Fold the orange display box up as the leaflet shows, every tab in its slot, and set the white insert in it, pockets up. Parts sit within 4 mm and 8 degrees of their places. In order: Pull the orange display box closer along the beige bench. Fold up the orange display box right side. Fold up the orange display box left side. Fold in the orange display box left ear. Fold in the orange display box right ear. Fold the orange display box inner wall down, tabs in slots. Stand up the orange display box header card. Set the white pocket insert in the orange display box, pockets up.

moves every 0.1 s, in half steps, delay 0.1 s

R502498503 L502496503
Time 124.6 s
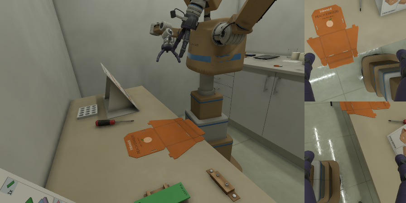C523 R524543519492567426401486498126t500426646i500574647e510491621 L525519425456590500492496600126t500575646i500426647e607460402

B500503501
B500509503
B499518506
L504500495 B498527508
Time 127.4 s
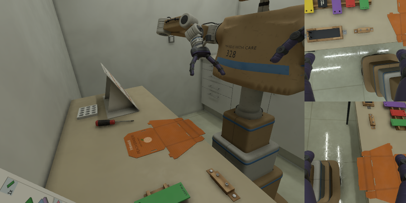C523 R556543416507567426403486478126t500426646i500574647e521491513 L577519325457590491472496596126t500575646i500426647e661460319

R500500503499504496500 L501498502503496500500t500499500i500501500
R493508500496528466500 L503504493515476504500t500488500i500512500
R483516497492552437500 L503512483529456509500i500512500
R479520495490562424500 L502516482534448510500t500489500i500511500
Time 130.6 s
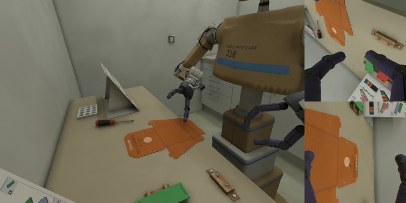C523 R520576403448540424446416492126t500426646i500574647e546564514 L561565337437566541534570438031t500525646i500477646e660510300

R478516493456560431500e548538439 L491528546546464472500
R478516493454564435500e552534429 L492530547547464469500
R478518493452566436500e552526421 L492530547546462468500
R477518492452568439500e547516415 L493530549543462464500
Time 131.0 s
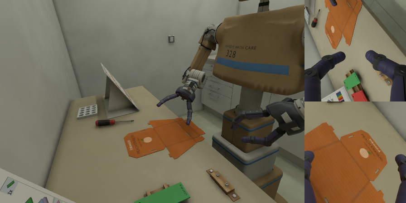C523 R515581401438548438422466552126t500426646i500574647e560574498 L558573348439564547565574483031t500525646i500477646e653521300

R480516492453564445500e542508414 L495528548542466466500
R488508496471540466500 L498514528525480480500
L503502510507494493500
R500496503500504500500
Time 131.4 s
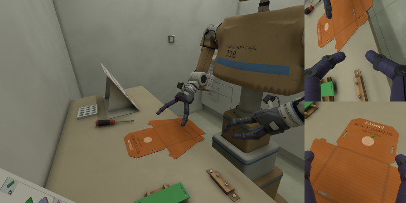C523 R512584399435553446437501578126t500426646i500574647e566576488 L557578354442564550577563509031t500525646i500477646e650527300

L501496504500500500500
hold
hold
hold
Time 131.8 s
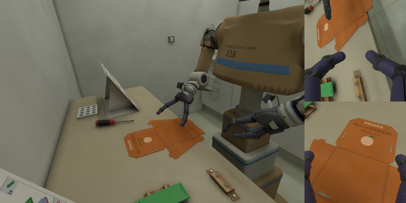C523 R512584399434553447438500578126t500426646i500574647e566575487 L557578354442564551577563509031t500525646i500477646e649527300

R502494503 L502496503
L502494503
R502494503
L502496503
hold
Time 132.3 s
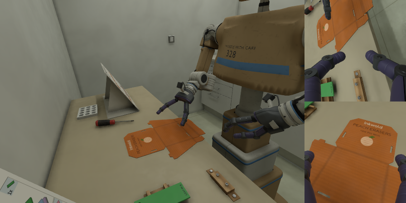C523 R512584400434553447438500578126t500426646i500574647e566575486 L557577354442564551577563509031t500525646i500477646e649527300

hold
R501526504 Lt500498500i500503500
R502556506 Lt500491497i500513496
R503568505 Lt500496499i500506499
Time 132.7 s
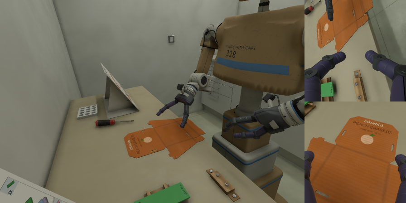C523 R511588400434553447438500578126t500426646i500574647e567576487 L557577354442564551577563509029t500523646i500478646e649526300

R503564505e521508522 Lt500490497i500515495
R503550505e512504516 Lt500503502i500494502
R502538503e509504509
R502528503
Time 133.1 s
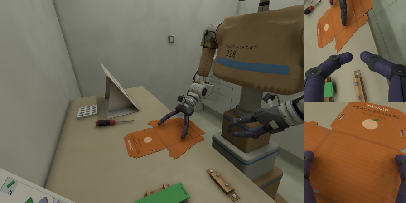C523 R512601400434553447438500578126t500426646i500574647e572578492 L557577354442564551577563509015t500518645i500486644e649526300

R502516503
R502514506
hold
R501514504
hold
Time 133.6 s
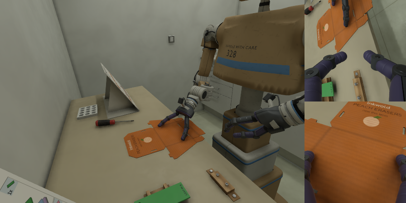C523 R512602400433552447438500578126t500426646i500575646e573578492 L558577354442564551577563509026t500521646i500479646e649527300

R502514506
R507512507504500495500i500499501
R513510508505500494500
R524508510507498493500i500498501
R533508511507498490500
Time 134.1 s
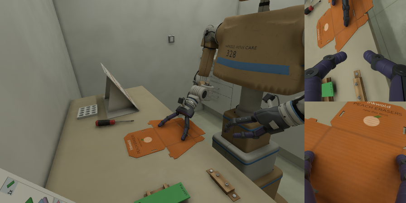C523 R512602400434553447438500578126t500426646i500575647e573578492 L557577354442564551577563509026t500521646i500479646e649527300

R540508511511498487500
R545508512512498486500
R548508512512498486500t500498500i500497501
R547508511512498486500t500498499i500496501e495496486
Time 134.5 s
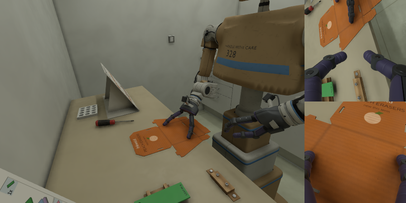C523 R521602402439561450436500577126t500427646i500575646e575579491 L558577354442564551577563509026t500521646i500479646e649526300

R546508509512498486500e488494484
R539508509511498487500t500497499
R533508508510498490500
R526508509509498491500i500495502
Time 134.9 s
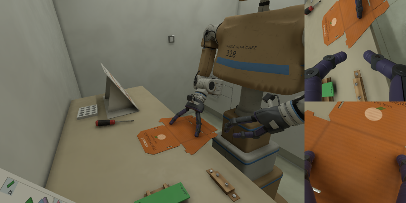C523 R528602403444568453436500576126t500426646i500575646e573577488 L557577354442564551577563509026t500521646i500479646e649526300

R517510507t500498499
hold
hold
R508496504t500498499
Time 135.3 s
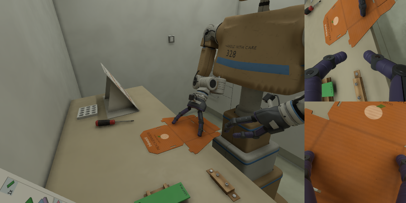C523 R530602404446570454435500576126t500426646i500575646e571577486 L557577354442564551577563509026t500521646i500479646e649526300

R512480499500498497500t500499499i500491501e459482477
R510466493i500487500e384446484
R502470503502500499500t500501500i500490499e358422493
R493482515t500501501i500491499e409440496
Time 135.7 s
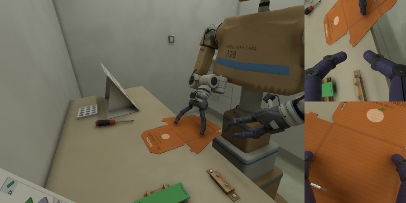C523 R532598403447571453434500575122t500425645i500563647e552567483 L558577354442564551577563509026t500521646i500479646e649526300

Ri500489500e468476496
Ri500488500
Ri500488500
Ri500489500
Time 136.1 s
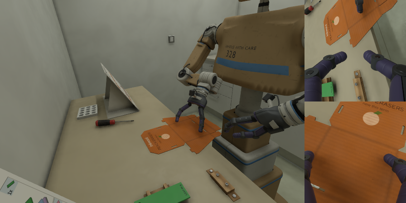C523 R531596404447572455435500576110t500425646i500552647e547564483 L558577354442564551577563509026t500521646i500479646e650526300

Ri500488500
Ri500488500e503500500
R502488503i500488500e503492500 L501488502e498494501
R502472503i500488500e506478501 L501474502e500484503
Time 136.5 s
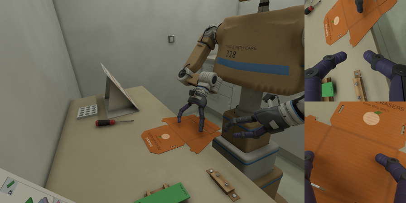C523 R531596404447572455435500576094t500426646i500537647e547563483 L557577354442564551577563509026t500521646i500479646e650526300

R502456503i500488500e499460498 L502458503e500474503
R503446505t500506501i500494499e481440491 L502448503e500468503
R503450505t500518503i500483494e488448494 L501452504e498468501
R502458503t500505499i500496500e504462499 L500460503e500470503
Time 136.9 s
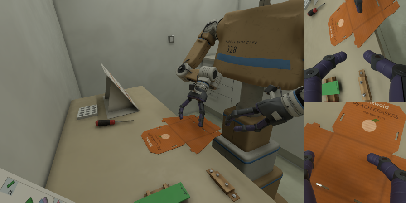C523 R531588404447572455435500576082t500427647i500526647e545555482 L558569354442564551577563509026t500521646i500479646e650521300

R504462502t500511498e510470500 L501462502e500472503
R504460502t500514498e510468500 L502460503e500470503
R502460503t500519499e506464498 L502460503e500470503
R502462503t500516499e507468500 L502462503e500472503
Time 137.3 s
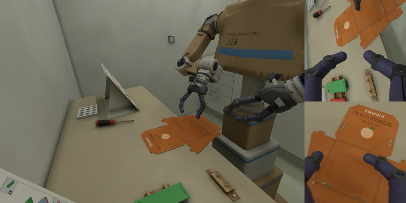C523 R531579404447572455435500576057t500447647i500521646e545544482 L557560354442564551577563509026t500521646i500479646e650512301

R502464503t500513500e511472502 L502466503e500474503
R505472504t500512500e529488506 L500474503e499478506
Rt500512500e530502508 L501486502e499490506
Rt500512500
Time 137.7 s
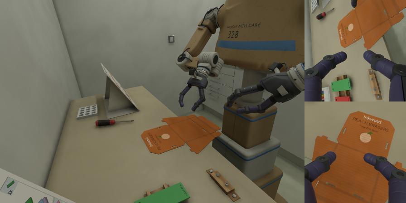C523 R531573404447572455435500576040t500465646i500521647e549541483 L557554354442564551577563509026t500521646i500479646e650508302

Rt500509500i500499500
R500496503t500508497i500486495
Rt500505500i500499500
R496494508503498508500t500507498i500492497 L495502511503496498500
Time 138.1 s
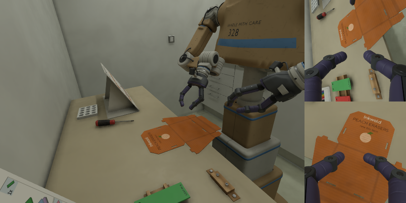C523 R531573404447572455435500576026t500476646i500518646e550542484 L557554354442564551577563509026t500521646i500479646e650508302

R468490520513484535500t500512497i500487495e452468522 L476524539514484485500
R443488533524466559500t500499501i500506502e429444545 L457548567523472474500
R443488538529456565500e431438544 L447556581521472468500
R453490538530452562500e452454546 L447556581515476465500
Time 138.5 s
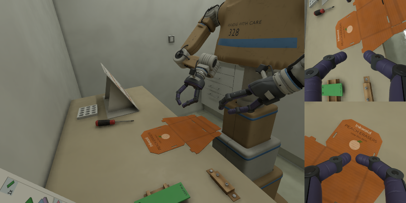C523 R524572407437562454429476566007t500485643i500509643e540534488 L552560361443565551581553524026t500521646i500479646e642517305

R471494535532448558500e478484572 L449556580504480468500
R484500536535442556500i500502500e485488594 L450556582495484472500
R498510538535438549500e483470600 L450554582483486480500
R510522545536434543500e486460608 L447556581474486484500
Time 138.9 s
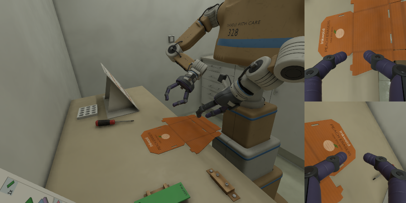C523 R515571414433544440432432526026t500479646i500521647e533528502 L540573378452574547587531539026t500521646i500479646e619529318

R523532553537430535500e493452611 L449554580467486494500
R535540563539428527500e499442609 L454550577462486502500
R543542570536432516500e503438594 L475528545475492503500
R546542575533438508500e507440579 L495506513490496503500
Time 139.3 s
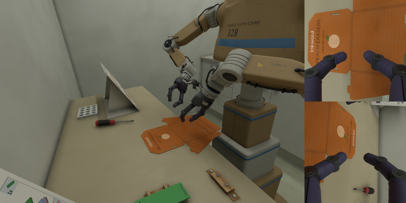C523 R519578424455547424454415475026t500478646i500521647e531519524 L528586395454585525585534540026t500521646i500479646e598533338

R548538574530444501500e508446563
R543528568525454494500e512460548
R526514540515474494500
hold
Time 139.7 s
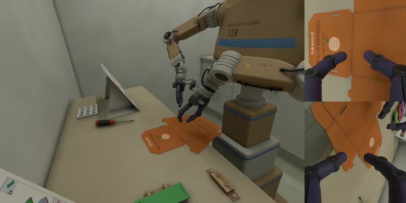C523 R530587442486563424475423441026t500478646i500521647e534508540 L527587397453586520584537540026t500521646i500479646e596534341

hold
R500498497
hold
hold
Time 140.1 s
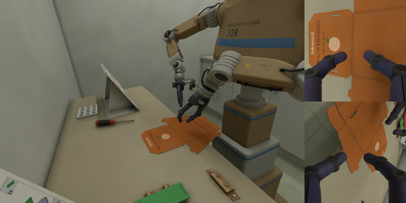C523 R530588442489564424476424439026t500478646i500521647e534508540 L527587397453586520584537540026t500521646i500479646e596534341

R503498498 L503496498
R504498495 L505496497
hold
L503498498
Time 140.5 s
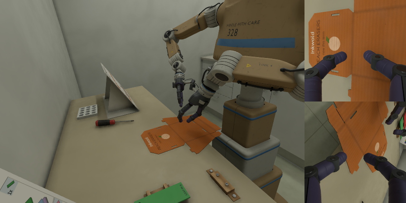C523 R530588442489564424476424439026t500478646i500521647e534508540 L528587396453586520584537540026t500521646i500479646e597534341

hold
hold
R504530492500494507500 L503530498
R506564488502490513500 L503560498500502500500
R508578484503488515500 L502556496
